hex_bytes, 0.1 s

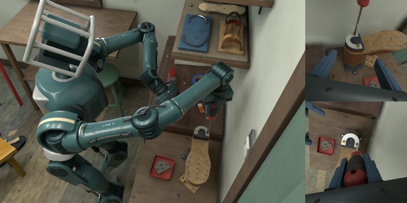R 238 821 664, 1 100 3, 98 -2 21, 32. L 128 905 725, 68 57 -46, -56 0 -83, 76. Base. Camera 1186, 0 76 65, 100 0 0

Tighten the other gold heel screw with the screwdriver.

7F68098007E5806ABDFFF8008008008008008004E0800800800
